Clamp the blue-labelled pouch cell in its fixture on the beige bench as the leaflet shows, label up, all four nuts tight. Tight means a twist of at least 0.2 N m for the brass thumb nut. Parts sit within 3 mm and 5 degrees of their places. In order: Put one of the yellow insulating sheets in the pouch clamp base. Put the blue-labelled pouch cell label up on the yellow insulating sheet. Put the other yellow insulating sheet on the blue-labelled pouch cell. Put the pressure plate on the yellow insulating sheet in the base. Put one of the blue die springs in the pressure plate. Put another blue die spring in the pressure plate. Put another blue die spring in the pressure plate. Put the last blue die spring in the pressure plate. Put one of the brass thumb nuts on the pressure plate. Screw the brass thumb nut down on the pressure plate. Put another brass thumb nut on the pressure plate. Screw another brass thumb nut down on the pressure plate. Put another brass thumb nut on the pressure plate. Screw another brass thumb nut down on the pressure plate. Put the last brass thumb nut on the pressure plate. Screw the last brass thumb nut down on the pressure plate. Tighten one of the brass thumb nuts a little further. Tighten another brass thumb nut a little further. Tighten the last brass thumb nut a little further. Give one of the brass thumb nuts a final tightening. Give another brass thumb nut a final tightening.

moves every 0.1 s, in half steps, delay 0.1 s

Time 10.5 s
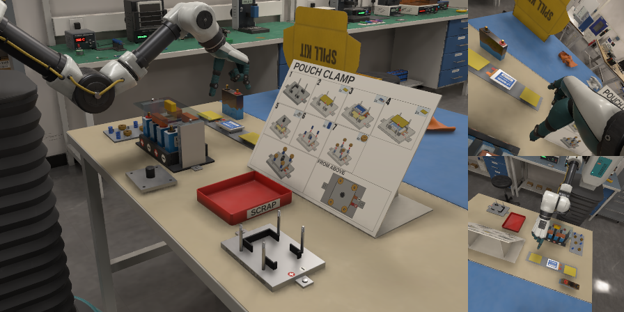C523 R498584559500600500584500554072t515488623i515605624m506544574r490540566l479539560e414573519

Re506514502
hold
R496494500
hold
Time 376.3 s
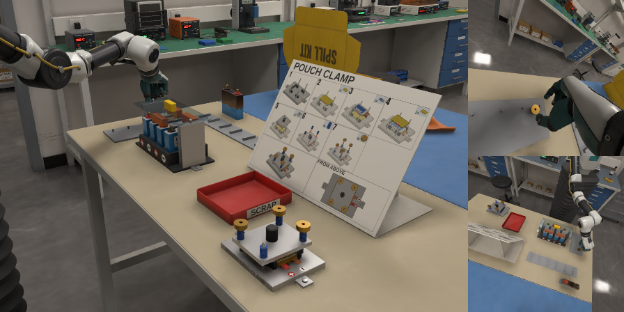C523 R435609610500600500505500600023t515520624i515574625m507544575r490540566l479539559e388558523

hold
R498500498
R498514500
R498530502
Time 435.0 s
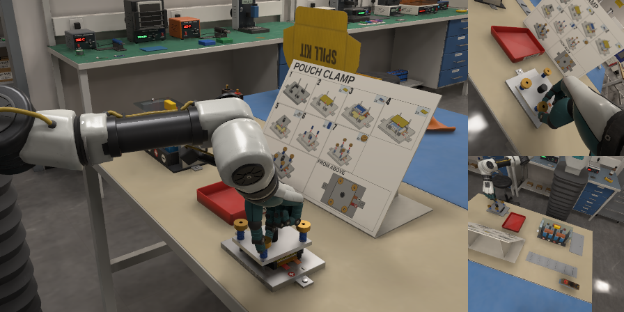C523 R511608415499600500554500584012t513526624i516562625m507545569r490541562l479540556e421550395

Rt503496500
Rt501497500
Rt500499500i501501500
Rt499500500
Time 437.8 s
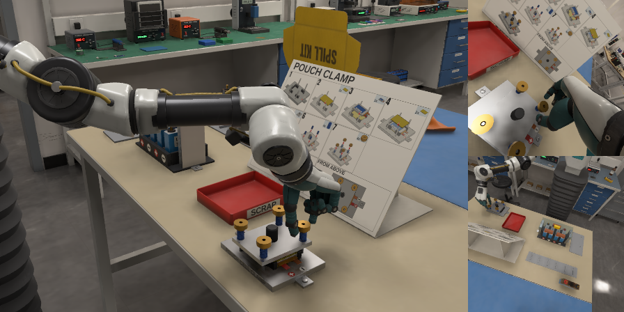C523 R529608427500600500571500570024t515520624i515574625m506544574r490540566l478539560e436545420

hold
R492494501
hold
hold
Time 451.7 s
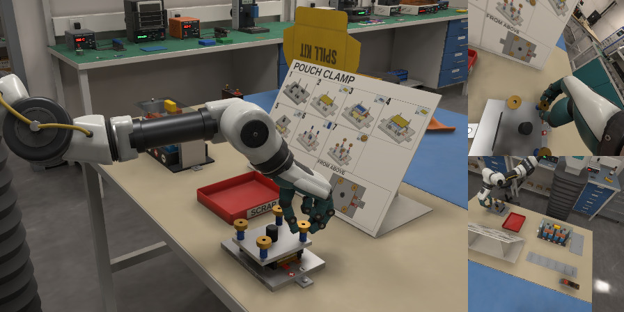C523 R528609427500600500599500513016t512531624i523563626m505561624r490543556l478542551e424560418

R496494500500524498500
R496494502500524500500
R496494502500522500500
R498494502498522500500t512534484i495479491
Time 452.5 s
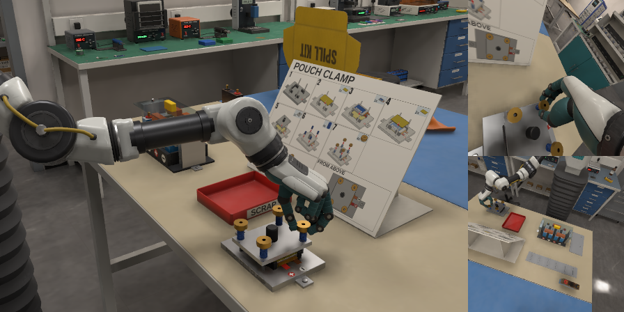C523 R528609427500600500598500481015t513531624i525561625m505562625r490543556l478542551e423562423

R498494500500508500500
R496494500500508500500
R496494500500508500500t512535484
R498494500500508500500
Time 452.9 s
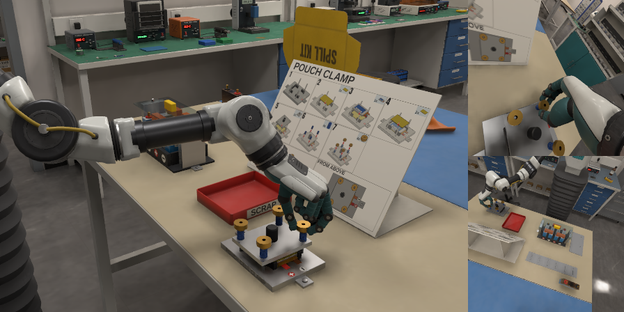C523 R528609427500600500597500476015t514531624i525561625m505562625r490543556l478542551e424562424

hold
hold
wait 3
R500494498
hold
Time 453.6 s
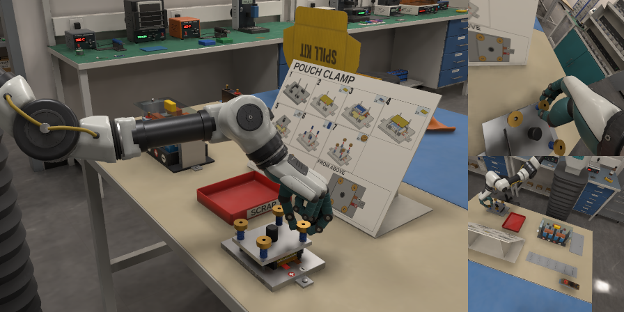C523 R528609427500600500597500474016t515531624i525561625m505562625r490543556l478542551e424562425

hold
R498494500500510498500
R498494500500518498500
R500494500498522500500
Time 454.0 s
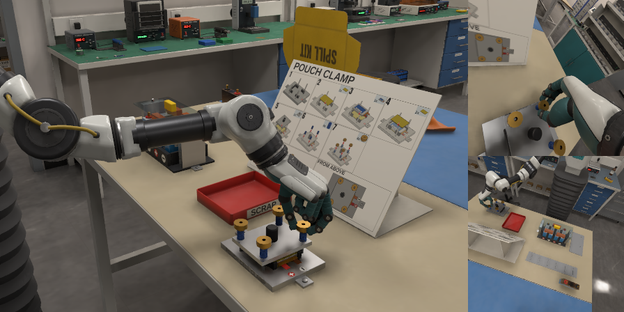C523 R529609427500600500595500470016t515531624i525561625m505561624r490543556l478542551e424562426

R500494500498522500500
R498494500500522500500
R498494498500522498500
R498494498500522498500
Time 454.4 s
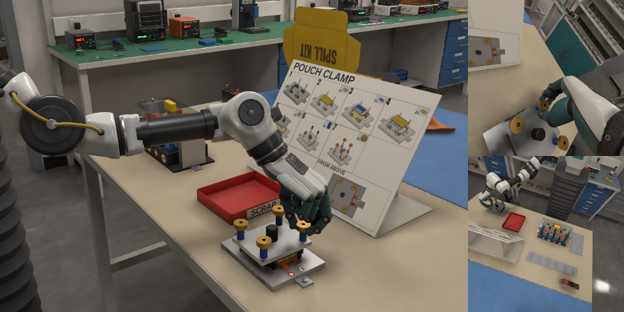C523 R529609427500600500590500456016t515530624i525561625m505561624r490543556l478542551e426561430

R498494498500520500500
R498494498500514500500
hold
R498494498
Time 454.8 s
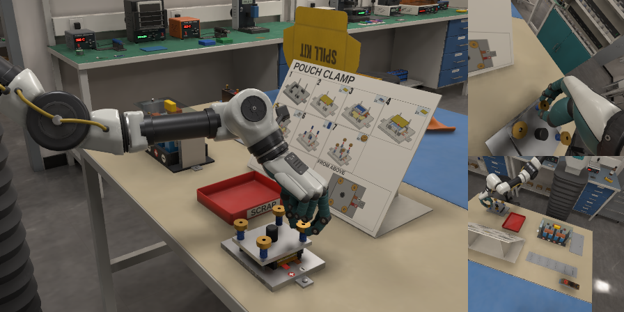C523 R529609427500600500585500447016t515530624i525561625m505561624r490543556l478542551e426560432

hold
Rt509527489i496485494m500489495
Rt503510498i499495499m500496499
Rt500499500i500501500m500501500
Rt500497500i501503500m500503500
Rt501496500i500505500m500505500
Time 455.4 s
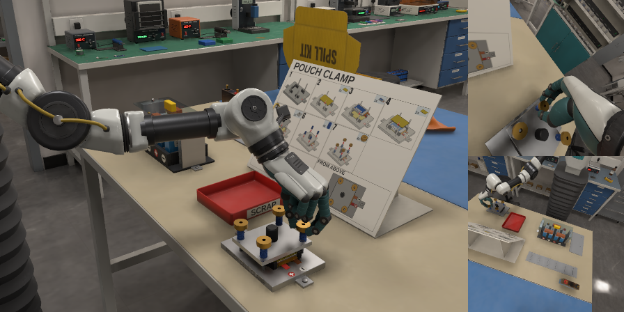C523 R529608427500600500585500447019t514528625i525562625m505562625r490543556l478542551e427560432

Rt501489499i500514499m500514500r500500503l500498504
Rt501489499i499512500m501510500r500499504l500499503
Rt500494500i499508500r500498507l501498506
Rt500499500i499501500r500499504l501499503
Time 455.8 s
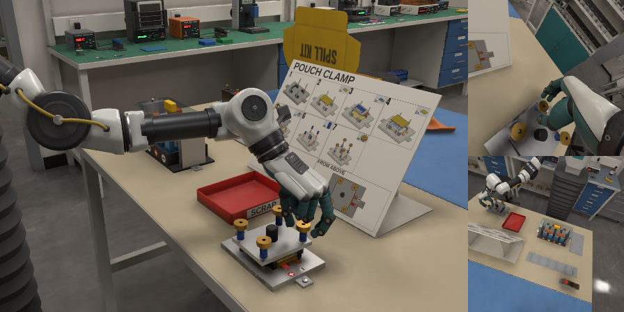C523 R529608426500600500584500446042t515517624i524575625m505574625r490542559l478540554e427560432

Rt500502500r499501504l500500502
Rt500502500r500500502l500500502
Rr500500502
hold
Rr500499501l500500502
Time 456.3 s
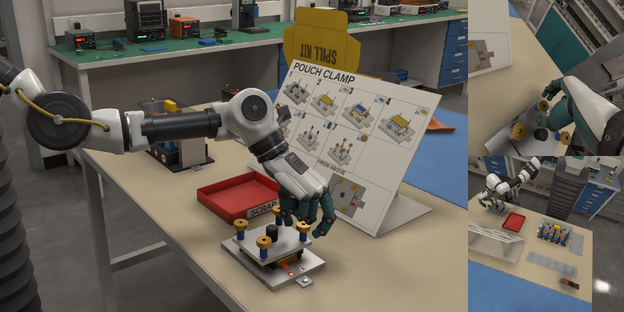C523 R529608426500600500584500446040t515519624i524575625m506574625r490541565l478539559e427560432

Rr500499501
Rl501500501
Rr500500501
Rr500500501
hold
R496496502
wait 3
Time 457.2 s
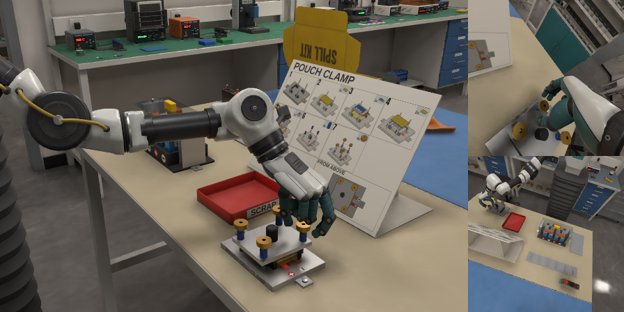C523 R529608427500600500584500446040t515519624i524575625m506574625r490540566l479539559e427560432

R496474500
R498452500500496500500
R504440498500480500500
R508442497500462500500
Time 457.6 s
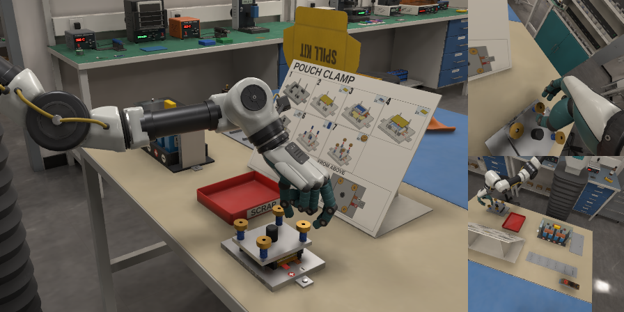C523 R529601427500600500587500452040t515519624i524575625m506574625r490540566l479539559e427559430

R510456497500450500500
R506474500500444500500
R500486500500444500500
R496488500500444500500
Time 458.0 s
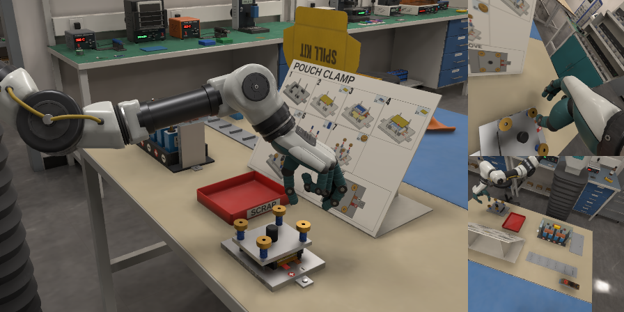C523 R531595426500600500599500489040t515519624i524575625m506574625r490540566l479539559e427557421

R490492499500442500500
R486494497500442500500
R480496496500444500500
R475496494502444500500
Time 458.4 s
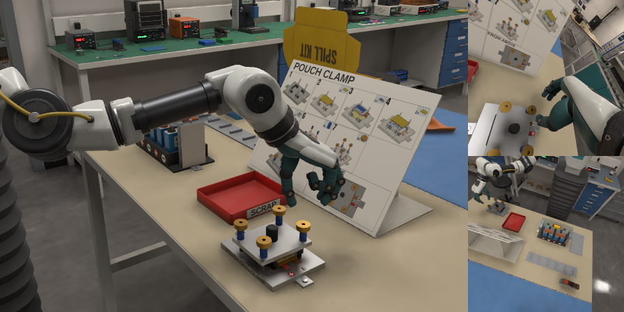C523 R529595426500600499595500531040t515519624i524575625m506574625r490540566l479539559e426555412

R469498490502444500500
R465500487500444500500
R461500483500444500500
R458502479500444502500
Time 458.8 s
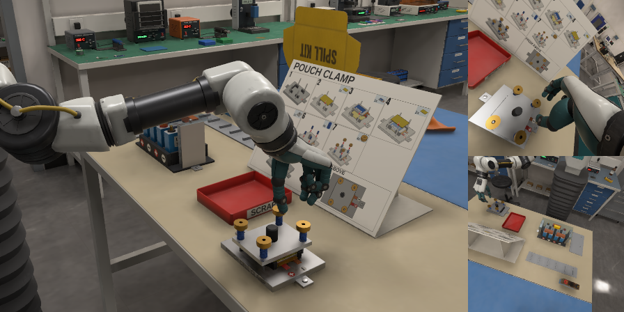C523 R522595423501600499574500567040t515519624i524575625m506574625r490540566l479539559e425550403

R454508476500444502500
R452514472500444502500
R453532468500448502500
R457544469500454500500
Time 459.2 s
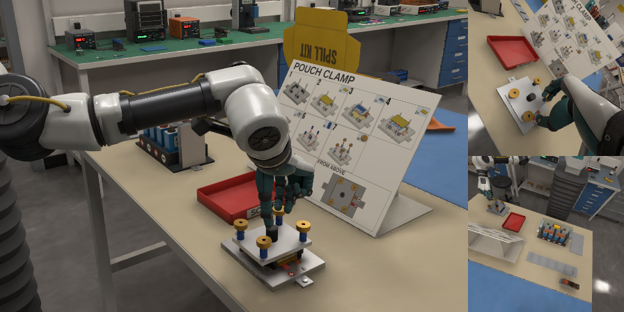C523 R513600417501600499542500591040t515519624i524575625m506574625r490540566l479539559e426547399

R472548482500472500500
R488538495
R494520502
hold
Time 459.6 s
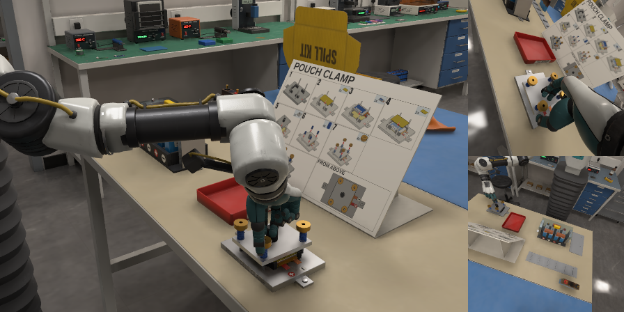C523 R510608415501600500530500595040t515519624i524575625m506574625r490540566l479539559e428547403

R496496500500500500500
hold
R494496502
hold
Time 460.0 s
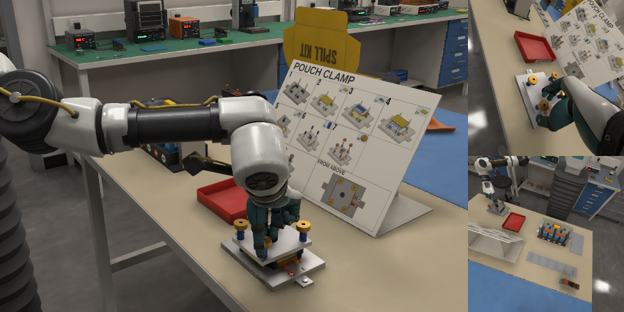C523 R510609415500600500530500595040t515519624i524575625m506574625r490540566l479539559e428547403

hold
Rt500505500i500496500m501496500
hold
hold
Rt500504500i500496500m500496500
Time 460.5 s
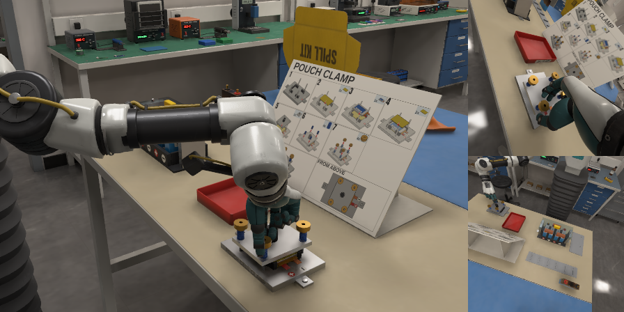C523 R510609415500600500530500595033t515523624i524571625m507571625r490540566l479539559e428547403

Rt500504500m500496500
Ri500497500m500496500
Rt500504500i500496500m500496500
Rt500504500m500496500
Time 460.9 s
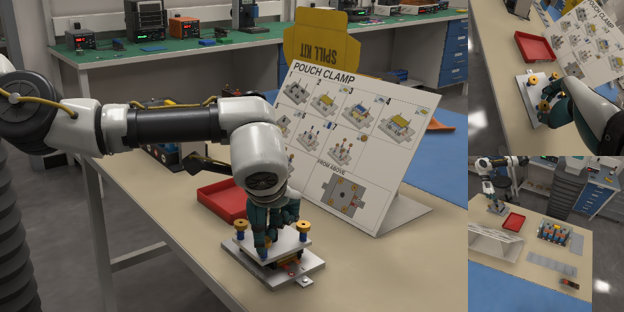C523 R510609415500600500530500595025t515527624i524567625m507567625r490540566l479539559e428547403

Rt500504500i500496500m500496500
Rt500499500i500496500m500496500
Rm500501500
Rt500508498i500498499m499497499
Rt502523493i499493497m499492496r500500497l500500498
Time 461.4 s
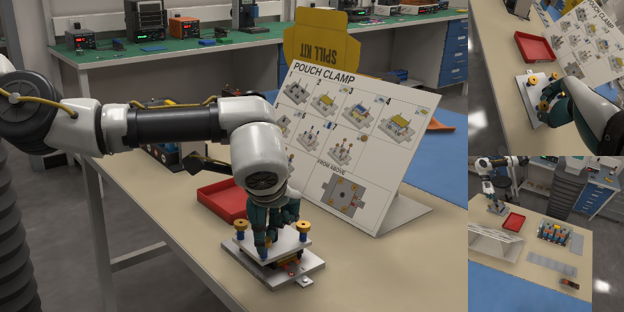C523 R510609415500600500530500595021t515528624i524563625m506564625r490540566l479539559e428547403

Rt503532488i498488496m499486494
Rt502525491i498490497m500489496r500500497l500500497
Ri498489497m500489496r500500497
Rt502523492l501501498
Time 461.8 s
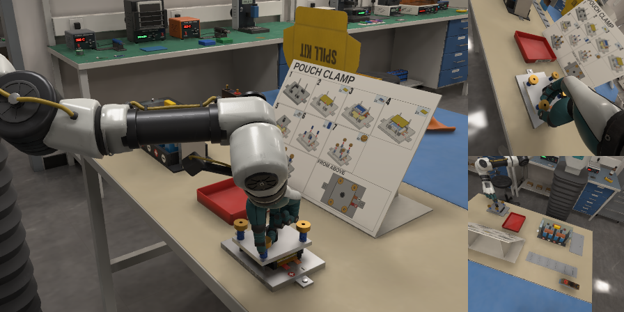C523 R510609414500600500530500595017t515531624i524563625m506563625r490540563l479539557e428547403

Rr500500497l501501498
Rr500500497l500501498
R496496502500502500500
R498496502500510500500r500501497l500500498
R496494500500518500500t502525490i498489496m499489495
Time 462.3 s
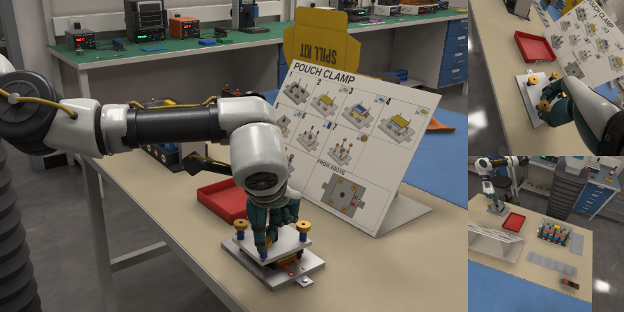C523 R510609415500600500532500595017t515530624i524563625m506562625r491540559l479541554e427547402

R496494500500522500500t503529488i498487495m499487494l500501498
R498496500500522500500t504530487r499501498l500501498
R498496502500522498500t505531487i498486495m500485493
R498494502500524498500t506533486i497485495m500484493r499501499
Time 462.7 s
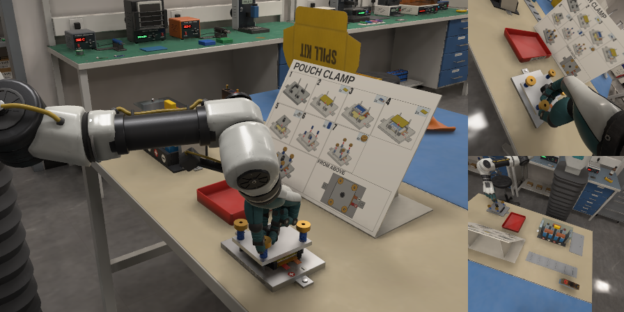C523 R510609415500600500546500589016t514531624i524562625m506563625r490542556l478541551e422549396

R498494502500524500500r500501500
R498496502500524500500
R498496502500522498500
R498494502500522498500
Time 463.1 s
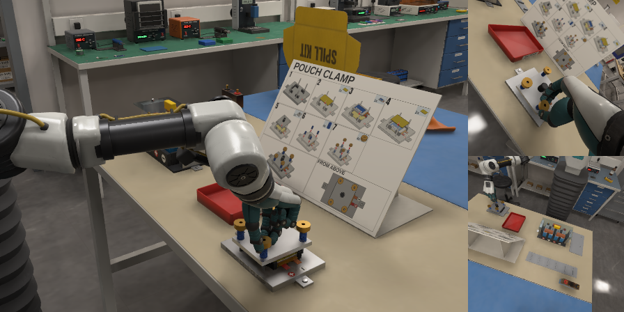C523 R510609415500600500560500580016t513531624i523562625m506563625r490542556l478542551e417550391

R498496502500524500500
R500496500500524500500
R500496500500522500500
R500496500498522500500t508533485i498485494m499484492
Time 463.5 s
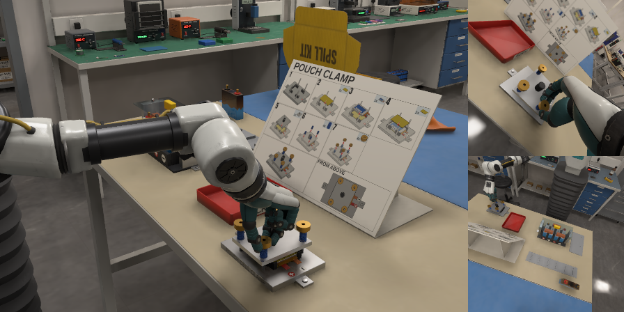C523 R510609415500600500573500569016t513531624i523562625m506563625r490543556l478542551e414551389

R500496500498524500500
R500496500500524500500
R498496500500524500500
R498496502500522498500
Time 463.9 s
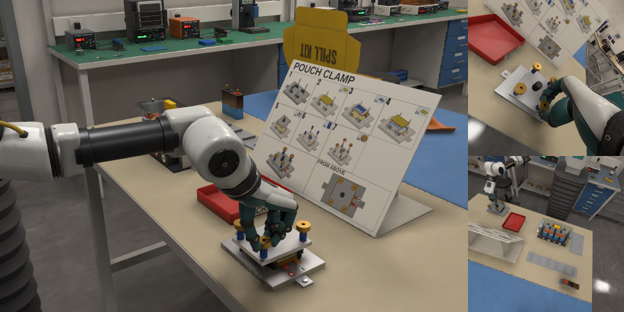C523 R510609415500600500583500555016t513531624i525562625m507563625r490543556l478542551e411553387

R498496500498522498500t510533485
R500494500498522500500
R500494500500518500500
R500496500500512500500
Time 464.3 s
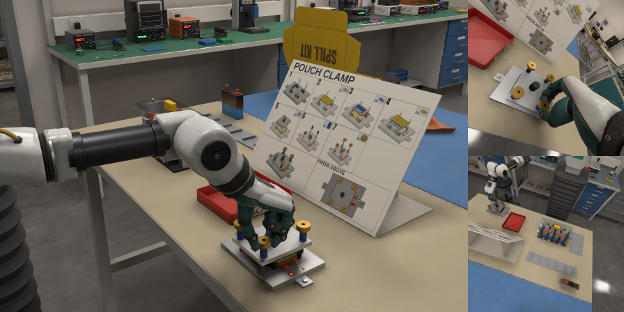C523 R510609415500600500591500542016t513531624i525562625m507563625r490543556l478542551e410554387

R500496500500510500500
R500494500500508500500
R500496500500508500500t511533485i496485494m499483492
R500496500498508500500
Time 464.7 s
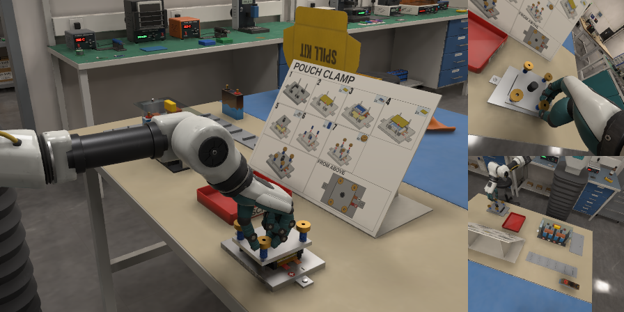C523 R510609415500600500593500536016t513531624i525562625m507563625r490543556l478542551e409555387

R498494502498508500500
R498496502500508500500
R498496500500510500500
R498494500500510500500
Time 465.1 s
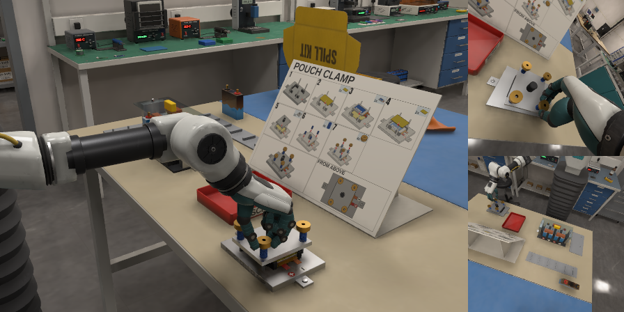C523 R510609415500600500595500531016t514531624i524562625m507563625r490543556l478542551e409556388

R498496500500508500500
R498496500498508500500t512533485
hold
hold
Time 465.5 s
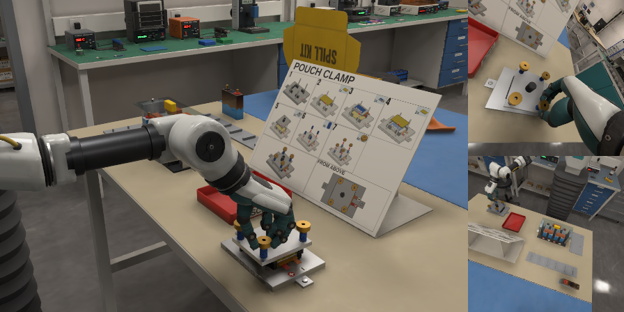C523 R510609415500600499597500526016t514531624i524562625m507563625r490543556l478542551e408557389

R498496500500510500500
R498496502500518498500
R498496502500522498500
R498496500500522500500
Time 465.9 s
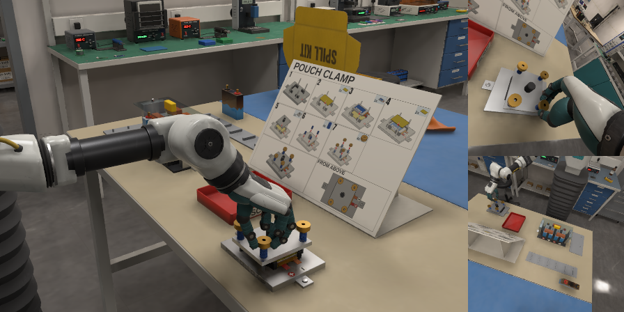C523 R510609415501600499598500518017t515531624i524562625m507563625r490543556l478542551e408558390

R498496502500522500500
R498496502500522500500
hold
R500496500500506500500
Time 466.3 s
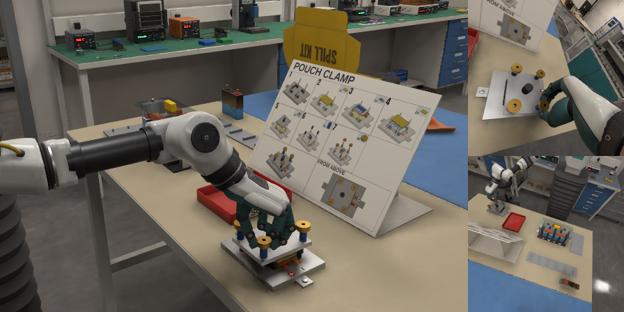C523 R510609415500600500600500504017t514531624i524562625m507563625r490543556l478542551e407560392

hold
hold
Rt507518494i498492497m499491496
Rt500499500i500499500m500499500
Rt500498500i500502500m500502500
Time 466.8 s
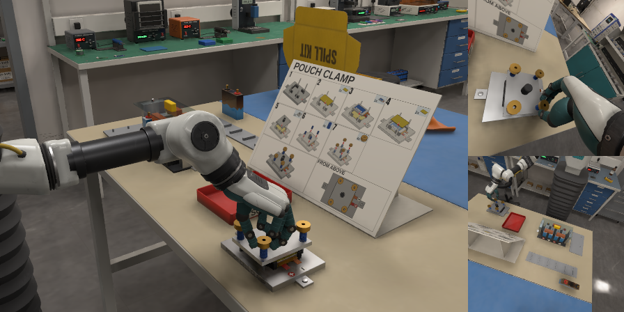C523 R510609415500600500600500503018t514530624i524563625m507563625r490543556l478542551e407560392

R498496500t501497500i500504500m500504500
Rt501490500i500511500m500511500r500499502l500499501
Rt502488500i500514500r500499504l501497503
Rt501492500i500508500m499507500l500498505
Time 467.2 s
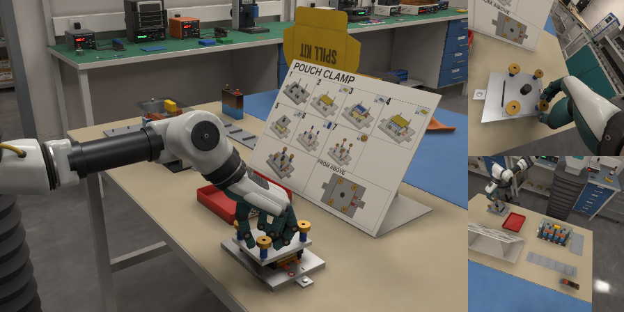C523 R510608414500600500600500502037t514520624i524573625m507573625r490542558l478540552e407560392

Rt501498500i499502500r500499506l500499503
Rt500501500l500500502
R498496502r500499505l501500502
Rr500500502
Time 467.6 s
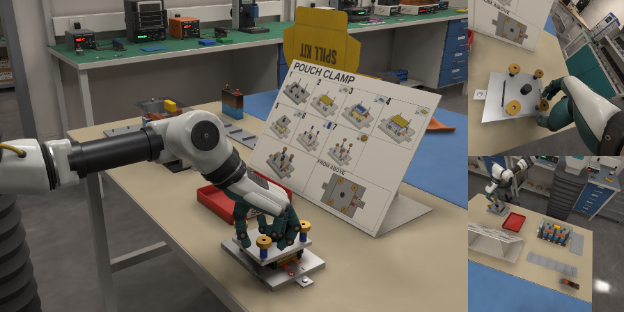C523 R510608414500600500600500502042t515518624i524575625m506575625r490541563l478539556e407560392

Rr500500502l500500502
Rl500500502
hold
Rl500500502
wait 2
R498498502
hold
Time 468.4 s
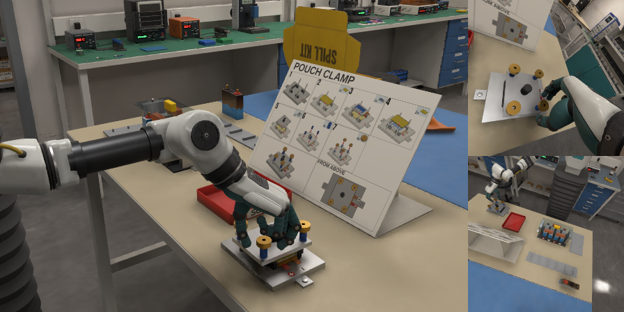C523 R510608415500600500600500502041t515518624i523575625m506575625r490540566l478539560e407560392

hold
hold
R498474502
R500454506500494500500
R506452520500476500500
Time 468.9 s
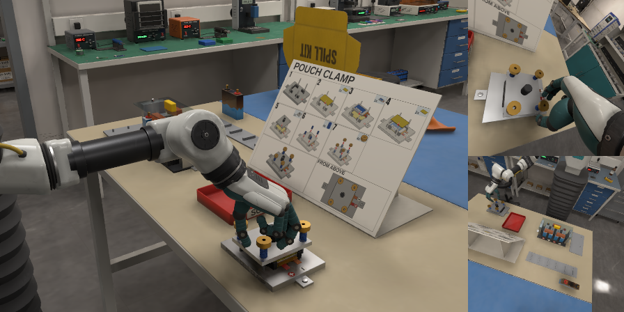C523 R510605415500600500600500503041t515518624i523575625m506575625r490540566l478539560e408558390

R509464533500456500500
R507476540500446500500
R503486540500444500500
R499492536500444500500
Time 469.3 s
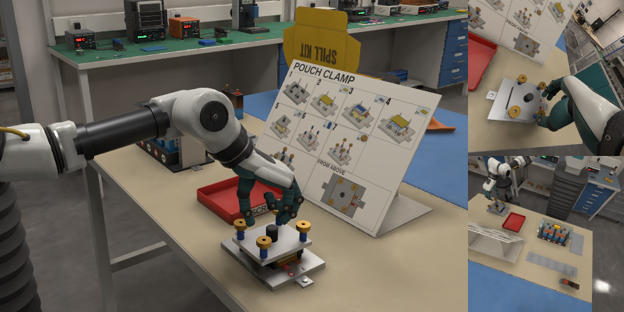C523 R512600422500600499594500534041t515518624i523575625m506575625r490540566l478539560e413555391

R495496533500444500500
R490498529500444500500
R486498527500444500500
R482496522500444500500
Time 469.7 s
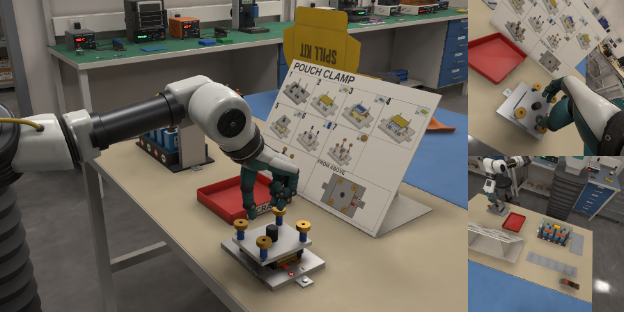C523 R511599427500600499575500566041t515518624i523575625m506575625r490540566l478539560e416554394

R479496518500444500500
R479498512500444500500
R476500506500444500500
R476502500500444502500
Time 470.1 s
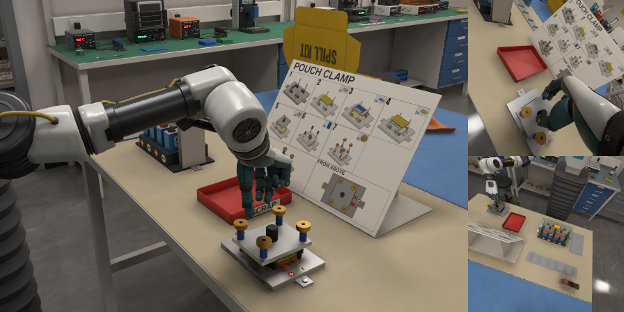C523 R507600431501600499537500593041t515518624i523575625m506575625r490540566l478539560e422552399

R474504496500444502500
R475514492500446500500
R477522488500450500500
R483530493500468500500
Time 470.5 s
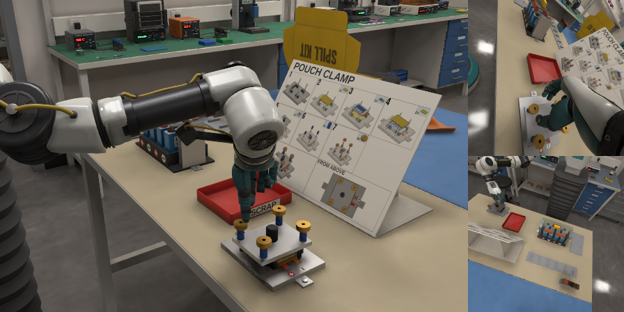C523 R502603430500600500498500600041t515518624i523575625m506575625r490540566l478539560e428550406

R492532497498486500500
R494522498
hold
hold
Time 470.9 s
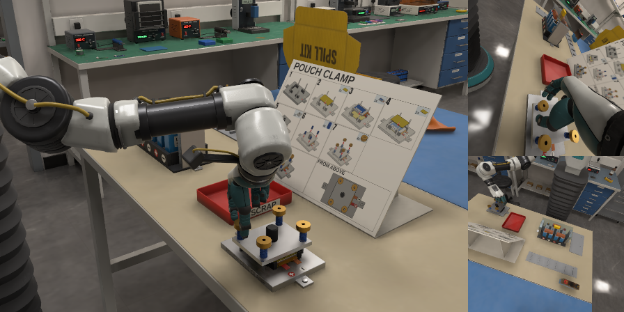C523 R501609429500600500487500599041t515518624i523575625m506575625r490540566l478539560e429550410

hold
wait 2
R496494500
hold
hold
